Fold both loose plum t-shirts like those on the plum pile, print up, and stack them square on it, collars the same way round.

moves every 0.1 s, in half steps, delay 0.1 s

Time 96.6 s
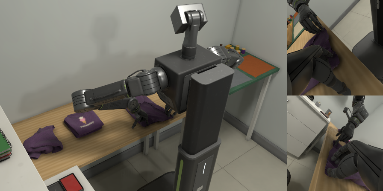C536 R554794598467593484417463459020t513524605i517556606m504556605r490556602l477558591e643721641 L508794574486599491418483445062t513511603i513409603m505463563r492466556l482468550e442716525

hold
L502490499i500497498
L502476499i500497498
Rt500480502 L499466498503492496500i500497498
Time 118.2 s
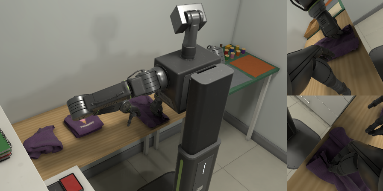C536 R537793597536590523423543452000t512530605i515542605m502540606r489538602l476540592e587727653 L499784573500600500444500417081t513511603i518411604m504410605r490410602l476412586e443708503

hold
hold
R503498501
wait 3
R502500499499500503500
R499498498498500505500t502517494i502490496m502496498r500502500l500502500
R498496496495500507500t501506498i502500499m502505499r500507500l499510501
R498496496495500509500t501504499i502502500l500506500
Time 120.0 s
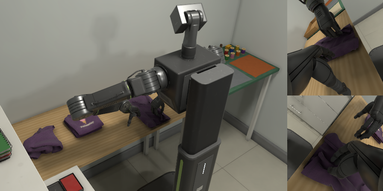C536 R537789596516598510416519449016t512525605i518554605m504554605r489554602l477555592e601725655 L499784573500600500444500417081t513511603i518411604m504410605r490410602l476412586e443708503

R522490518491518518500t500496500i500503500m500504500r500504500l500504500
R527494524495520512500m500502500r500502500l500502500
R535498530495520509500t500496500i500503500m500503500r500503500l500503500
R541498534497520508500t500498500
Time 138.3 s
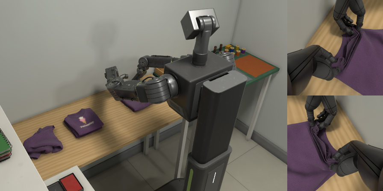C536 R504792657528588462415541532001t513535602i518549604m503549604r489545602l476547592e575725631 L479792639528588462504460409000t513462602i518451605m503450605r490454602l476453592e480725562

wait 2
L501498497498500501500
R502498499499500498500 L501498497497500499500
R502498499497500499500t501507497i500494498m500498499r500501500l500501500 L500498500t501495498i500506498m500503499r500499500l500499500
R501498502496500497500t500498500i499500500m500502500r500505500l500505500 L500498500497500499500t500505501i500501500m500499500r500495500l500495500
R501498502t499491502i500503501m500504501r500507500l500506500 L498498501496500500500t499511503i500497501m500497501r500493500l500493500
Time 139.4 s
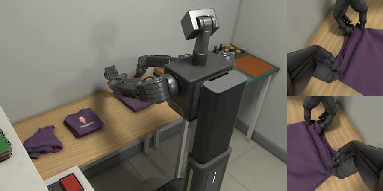C536 R504792659528588461415542532016t512525605i518553606m503553605r489553602l476555592e572723630 L478792640529587461504458409015t512475605i518447606m503447606r490447602l477445592e483723566

R485490528520492519500t500499500i500501500m500502500r500502500 L477490522522508514500
R494486525525488524500t500498500i500502500m500503500r500503500l500503500 L477486518528512517500t500502500i500497500m500497500r500497500l500497500
R504482518526482525500t500498500i500503500l500503500 L483482511532518520500
R515476513528480526500t500497500i500503500m500503500r500503500l500503500 L485476501534520519500t500503500i500497500m500497500r500497500l500496500
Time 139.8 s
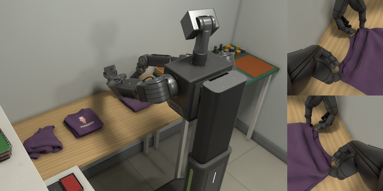C536 R501791663521594472410530531020t512523604i518555605m503556605r489556602l477557592e573723631 L474791644520593470502469405019t512477605i518445605m503445605r490444602l477443592e482723565

R519468506528478526500e582510531 L488470495534522519500l500498500e447510441
R522466505526480525500t500497500i500503500m500503500r500503500l500503500 L490464489533520517500t500503500i500497500m500497500r500497500l500497500
R524462504525480524500 L491462486530520516500i500498500m500498500r500499500l500499500
R527462500522482523500t500497500i500503500m500502500r500502500l500503500 L492462484527518514500t500503500i500497500m500497500r500498500l500497500
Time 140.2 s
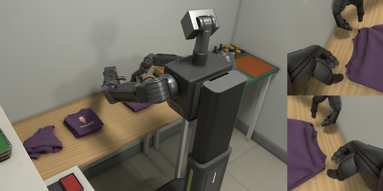C536 R503787666512598487404515525025t512521604i518558605m503558605r489559602l477560592e587726636 L472787645509598484495485401024t512479604i518442605m503442606r490441602l477440592e473725556

R526464498519482520500 L494464483524518513500l500498500
R521472497514488515500i500501500 L496472487518512509500
hold
hold
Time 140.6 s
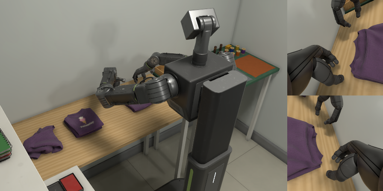C536 R506782666502600499401502517030t512518604i518561605m503560605r489561602l477563592e598726639 L470782643500600498486498401030t512482604i518439606m503439606r490439602l477437592e467725548

hold
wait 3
R502498499
R504498500 L504498498
R507498501 L506498499 B501502500
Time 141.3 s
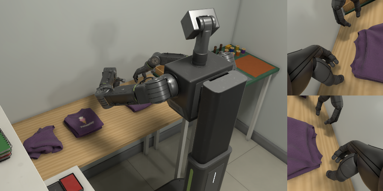C536 R507781666500600500401500516030t512518604i518561605m503560605r489561602l477563592e599726639 L470781643500600499485499401030t512482604i518439606m503439606r490439602l477437592e466725546

R510498502 L510498502 B501503501
R512500503 L512500503500502500500 B502505501
R517498503 L518500505 B502506502
R522498505 L522498505 B503507502
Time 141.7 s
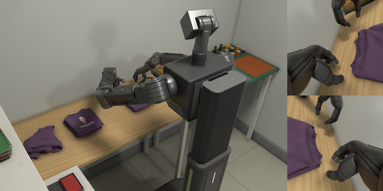C536 R506781666500600500401500516030t512518604i518561605m503560605r489561602l477563592e599726639 L469781643500600499485499401030t512482604i518439606m503439606r490439602l477437592e466725546

R527498505 L526498507 B503508502
R532498507500502500500 L531498509 B503509502
R536500509 L534498510500502500500 B503510503
R538498510 L537498511 B504511503
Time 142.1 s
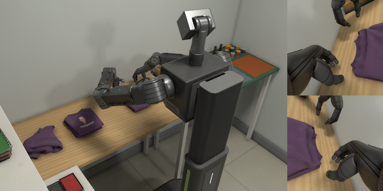C536 R506781666500600500401500515030t512518604i518561605m503560605r489561602l477563592e598726638 L469781642500600499485499401030t512482604i518439606m503439606r490439602l477437592e463726546

R541500511 L539498512 B505513503
R544498512500502500500 L543500515 B505513504
R545498514 L545500516500502500500 B505514504
R549498514 L547498515 B505514504
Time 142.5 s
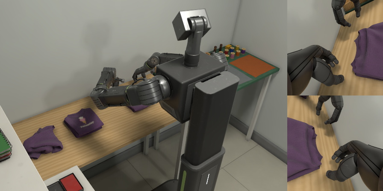C536 R506781666500600500401500515030t512518604i518561605m503560605r489561602l477563592e598726637 L468781642500600499485499401030t512482604i518439606m503439606r490439602l477437592e460726546

R551498513499502498500 L551496518 B506515504
R554500514 L551498518502502499500 B506515504
R554498514500502500500 L552498519 B506516504
R554498516500502500500 L553498517500502500500 B506516504
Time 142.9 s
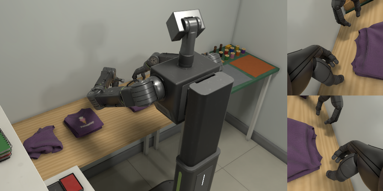C536 R505781666500600500401500515030t512518604i518561605m503560605r489561602l477563592e596725636 L468781642499600499485499401030t512482604i518439606m503439606r490439602l477437592e456727546

R554498516 L555498518500504500500 B506517504
R556498515500502500500 L555498518e523498529 B506516504
R557498517e540486500 L553498518e523496529 B506516504
R556498515500504500500e538484501 L553498518 B506516505
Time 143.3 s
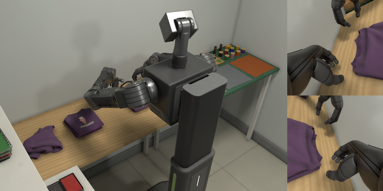C536 R505781666500600500401500515030t512518604i518561605m503560605r489561602l477563592e595724634 L468781642500600499485499401030t512482604i518439606m503439606r490439602l477437592e452728546

R554500516 L553498518500502500500 B505516504
R552498515 L550498516 B505515504
R551498513 L550498516 B506515504
R549498514500502500500 L547498515502502499500 B506514504
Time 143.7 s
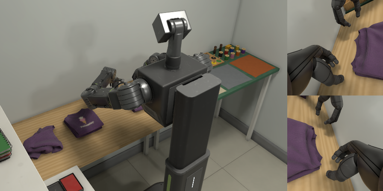C536 R505781666500600500401500515030t512518604i518561605m503560605r489561602l477563592e594722632 L468781642500600499485499401030t512482604i518439606m503439606r490439602l477437592e449727547

R546500513 L545498516 B505513503
R545498514 L543498515 B504513503
R543498510500502500500 L542496513501502502500 B504512503
R538496510 L538498510 B504511503
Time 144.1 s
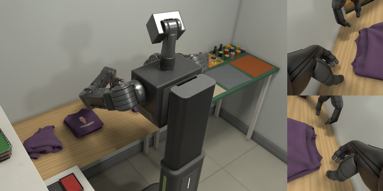C536 R505781666499600500401499515030t512518604i518561605m503560605r489561602l477563592e593720630 L468781642500600499486499401030t512482604i518439606m503439606r490439602l477437592e447728547

R535498508 L534498510500502500500 B504510503
R531498509 L531500509500502500500 B503509503
R527498505499502498500 L526498507 B503507502
R525498506 L523498506 B502506501
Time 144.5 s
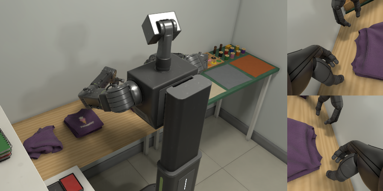C536 R505781666499600500401499515030t512518604i518561605m503560605r489561602l477563592e591719628 L468781642500600499485499401030t512482604i518439606m503439606r490439602l477437592e446728547

R520498504 L520498504 B502505501
R514498502 L514498502 B501504501
R509498500 L509498500 B501503501
R506498499 L506498499
